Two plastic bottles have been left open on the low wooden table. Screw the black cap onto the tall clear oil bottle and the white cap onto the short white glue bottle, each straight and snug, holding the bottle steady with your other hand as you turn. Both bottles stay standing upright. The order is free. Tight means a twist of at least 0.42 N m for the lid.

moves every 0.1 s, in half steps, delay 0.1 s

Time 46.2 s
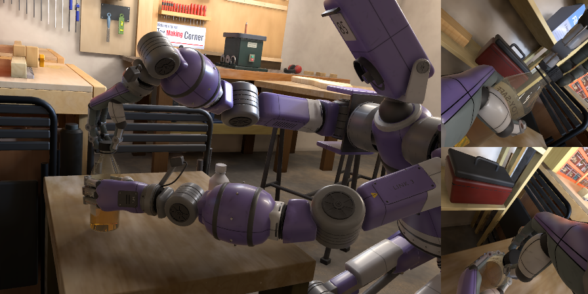C513 R447558461499600500409499542025t515525624i521564626m504567625r487560621e517536505 L444582467442511581581500558029t515479624i521430625m504442624r488434621e563573428

R498500502t500499500i500501500m500501500r500502500 Lt502485497m500504499
Rt500499500i500502500m500502500r500503500
Rt500498500i500502500m500502500r500503500
Rt500494500i500507500m500506500r500507500
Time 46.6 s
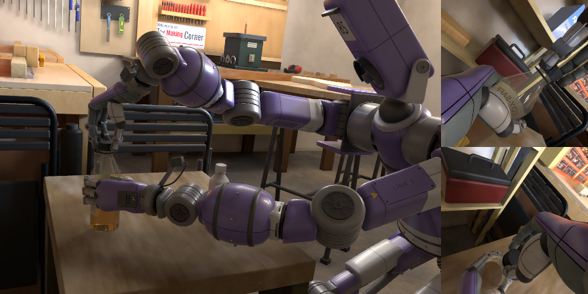C513 R447558461500600500410500545030t515523624i522567626m503569626r487562621e518535503 L443582467442511581581500558028t516479623i521430625m504441625r488434621e564573428

Ri499509499m500505500r500511500
Rt500498500i499506499r500510500
hold
Ri500499500 Lt499486498i500506499r500504499
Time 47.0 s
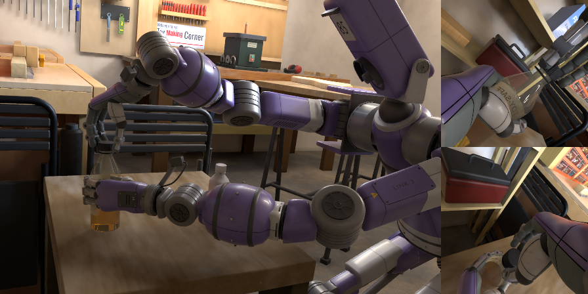C513 R447558461500600500410500544041t515518624i521575625m503574626r487573621e518535503 L443582467442511581581500558028t516478623i521430625m504441625r488434621e563573428

R500500500t500501500r500501500
R500500500500496500500
R500500500500476500500
R500502500500452500500
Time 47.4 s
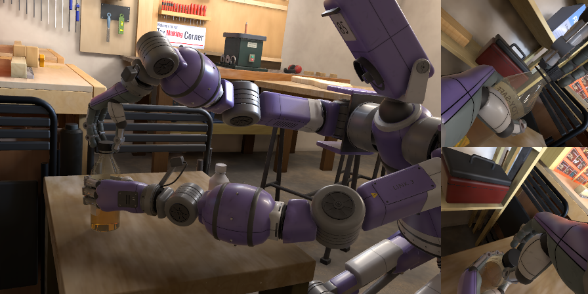C513 R447558461500600500410500544040t515519624i521574625m503574626r487574621e518535503 L443582467442511581581500558028t516479623i521430624m504441625r488434621e563573428

R500502500500428500500e480526569
R502502498500412500500
R504500500500406500500
R504500500500404500500
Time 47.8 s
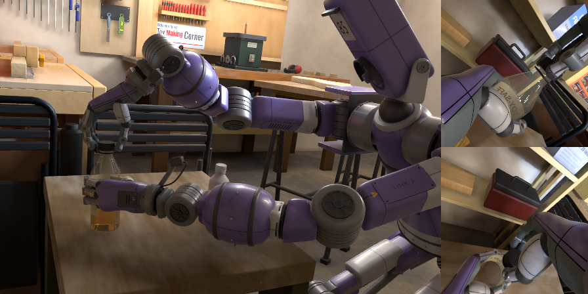C513 R447559461500600500400500497039t515520624i521573625m503574626r487574621e515541516 L443582467442511581581500558028t516479623i521431624m504441625r488434621e563573428

R502498500500404498500
R500498500500406498500t500502500i500498500m501497499r500497500
R500498500498424500500t500504500i500496500m501494499r500495500
R502500500498446502500t500504500i500496500m500495500r500495500
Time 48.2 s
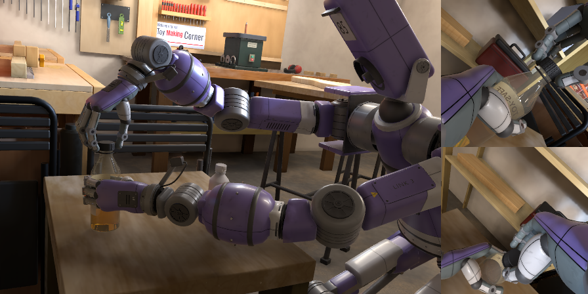C513 R448559461500600501430501429037t515520624i521572625m504573625r487573621e514542523 L443582467442511581581500558028t516479623i521431624m504441625r488434621e563573428

R500500500500472502500t500504500i500496500m500496500r500495500
Rt500499500i500496500m500496500r500495500
Ri500496500m500495500r500495500
R500500500500504500500i500496500r500495500
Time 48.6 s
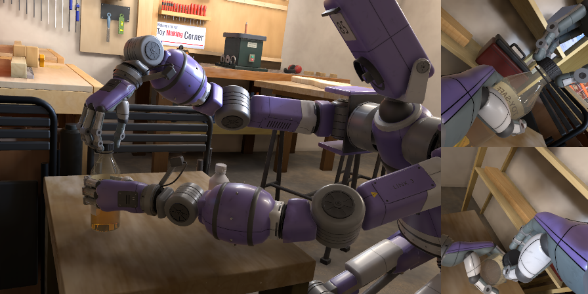C513 R448558461499600500444500417030t515523624i521568625m504568625r487567622e514541521 L443582467442511581581500558028t516479623i521430624m504441625r488435621e563572428

R500500500500522498500i500496500m500501500r500495500
R498502500500546498500i500496500r500495500e501508518
R498502500500570500500i500496500r500495500
R498502500500584500500t500507499i500498499m500497499r500499500
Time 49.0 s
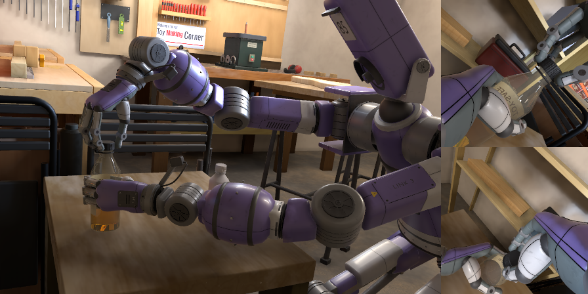C513 R448558461500600500427500432029t515521624i521563625m504567625r487560622e514542523 L443582468442511581581500558028t515479623i521430624m504441625r488435621e563572428

R496502500500592500500t501514498i500495498m500494499
R496502502500592500500t501519496i500493497m500493498
R498502502500594500500t501513497i500494498r500499500
R498502500500590500500t500510498m500492498r501496499
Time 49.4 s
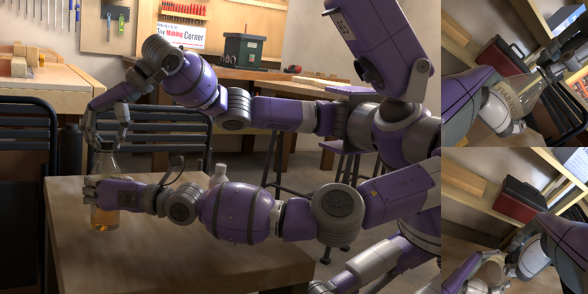C513 R447559461500600500401500484023t516526624i521561624m504568626r487560622e514541519 L443582468442511581581500558028t515479623i522431624m504442624r488435621e563572428

R498502500500578500500t500511497i499493498m500491497
R500502502500562500500t500513497i499492498m500490497r501496498
R500502502500534500500t500515496
R502502500500512500500r500497499
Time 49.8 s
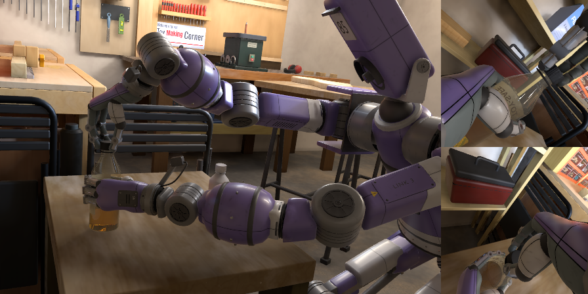C513 R447559461500600500409500542023t516526624i521560625m503567626r488559621e517536505 L443581468442511581581501558028t513479623i522431624m504442624r488435621e563572428

Rt500516496m501491497 Lt503485498i500503500r501504498
hold
Rt500512497i499494498m501493498r500498499 Lt504481497i500506499m500506498
Rt500504499i500498499m500498499r500499500 Lt505469491i499514496m500509496r500505498
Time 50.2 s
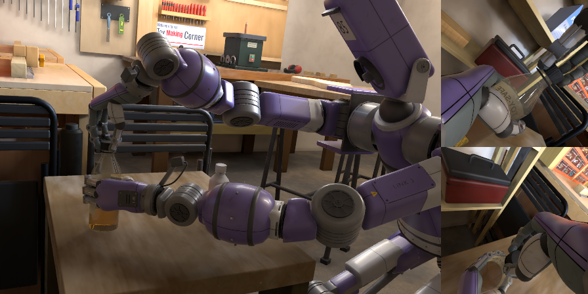C513 R447559461499600500410499544022t516526624i521560625m504567626r488558621e518536503 L443582468442511581581501558028t514479623i522431625m504442624r488435620e563572428

R500500500t500499500i500501500m499500500r500501500 Lt506466490i499515496m500510496
Rt500499500i500501500m499501500r500502500
Rt500498500i500501500m500502500r500502500 Lt505470491m500509496
Rt500498500i500502500m500502500r500503500
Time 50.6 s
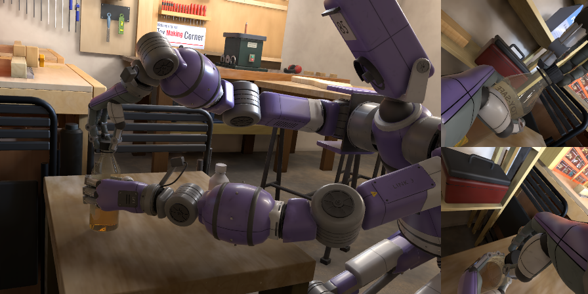C513 R447559462499600500410499544026t517525624i521563625m503569626r487560622e518536503 L443582468442511581581501558023t515476622i522433623m504443624r488435620e563572428

Rt499494500i500507500m500505499r500507500
Rt499495500i499511500m500506499r500510500
Rt499497500i499512499m500504499r500511500
Ri499507500m501501500
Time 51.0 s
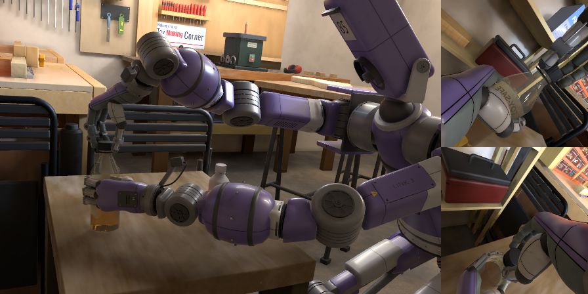C513 R447559462499600500410499544039t516520624i521572625m503574625r487568622e518536503 L443582467442511581581500558022t516475622i522433623m504443623r488436620e563572428

R500500498500500500500i500501500r500504500
hold
R500500498500496500500i500498500m500499500
R500500500500474500500 Lt502472492r500504499
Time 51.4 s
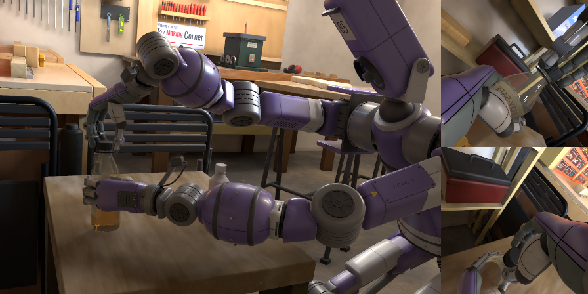C513 R447559461499600500410499544040t515519624i521575625m504574625r487574622e518535503 L443582467442511581581500558022t517475622i522433623m504443623r488436619e563572428

R500502502500448500500e480522561
R500502504500422500500
R502502502500406498500
R502500502500398498500
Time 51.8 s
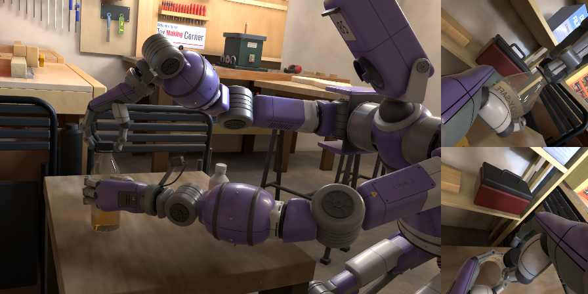C513 R447559462499600501400499503040t515519624i521574625m504574625r487574622e515540514 L443582467442511581581500558022t517475622i522433623m504443623r488436619e563572428

R500498502500396500500
R498498502498418500500
R498498500498442500500
R498500500498470500500 Lt501472492
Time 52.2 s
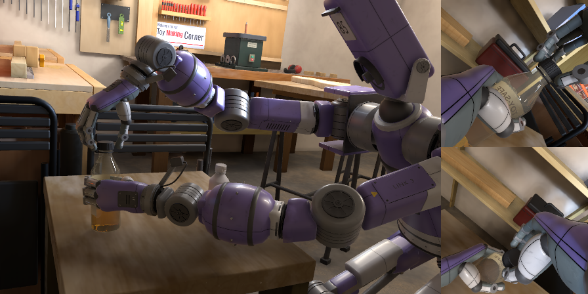C513 R447559462500600500419500441040t515519624i521574625m504574625r487574622e514543523 L443582467442511581581500558022t517475622i522433623m504443623r488436619e563572428

hold
hold
hold
R498500504
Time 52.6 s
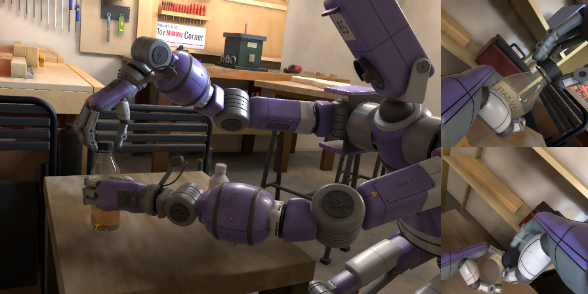C513 R447559462500600500424500434040t515519624i521574625m504574625r487574622e514543523 L443582467442511581581500558022t516475622i522433623m504443623r488436620e563572428

R496500506t500502500i500498500m500497500r500497500
R496500506t500504500i500496500m500495500r500495500
Rm500495500r500495500
Rt500504500i500496500m500495500r500495500
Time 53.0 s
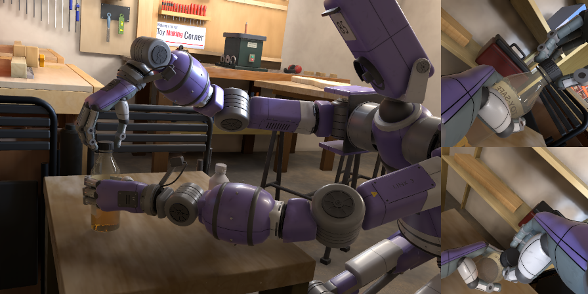C513 R446559463500600500424500435034t516522624i521572625m504570625r487571622e514543524 L443582467442511581581500558022t516475622i522433623m504443623r488436620e563572428

Rt499504500i500496500m500495500r500495500
Rt499498500m500495500r500495500 Lt500472492i499514497
Ri500501500m500495500r500495500
Rt500502500i501500500m500500499
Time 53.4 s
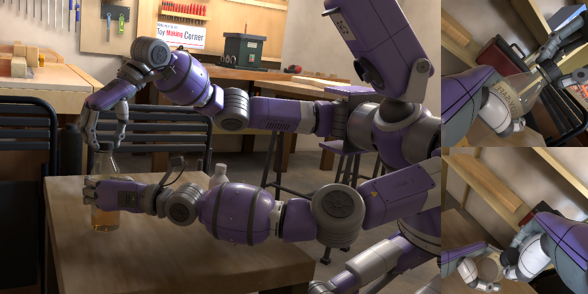C513 R446559463500600500424500435030t515522624i521568625m504565626r487565622e514542524 L443582467442511581581500558022t516475622i521433623m503443623r488436620e563572428

Rt501516497i500493498m500497498
Rt502524494i500488497m500495498
Rt501517496i499491498
Rt501519495i499489498m500493498
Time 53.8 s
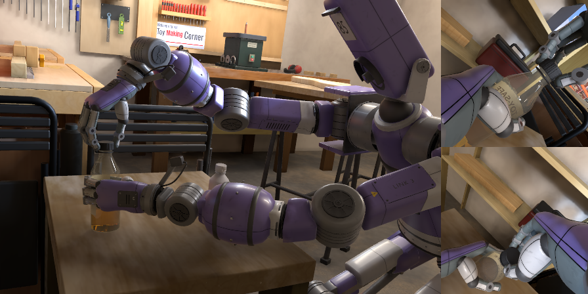C513 R446559463500600500424500435026t515525624i521568625m504565625r487562622e514543524 L443582467442511581581500558022t515475622i521433623m503443623r488436620e563572428

R500502500t502523493i499487497m500492497
Rt502525492i500486496
Rt503528491i500484495m501490496r500498500
hold
R498502500502502500500t503529490i499483495
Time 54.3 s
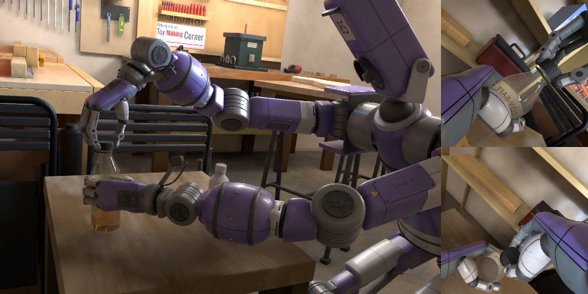C513 R446559463500600500424499435025t515525624i522567625m504564625r487561622e514543524 L444582467442511581581500558022t515475622i521433623m503443623r488436620e563572428

R498502500502518500500e500496504
R500502500500536500500t503533488i498481494m500488496
R500502500500554500500t504536485i498479492m500487495
R498504500500564500500t504537485m501487495
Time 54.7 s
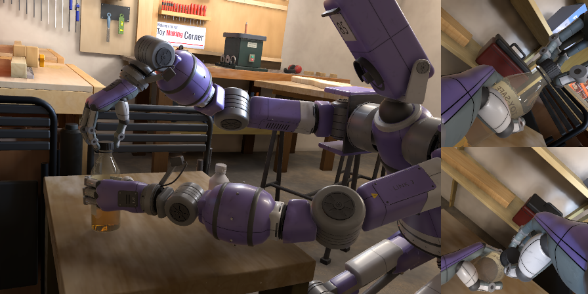C513 R446559463500600500414500449025t514526624i522567625m503564625r487560622e514542524 L444582467442511581581500558022t515475622i521433623m503443623r488436620e563573428

R500504500500560500500
R500504500500550500500t505536485
R498504500500538500500
R498504500500532500500
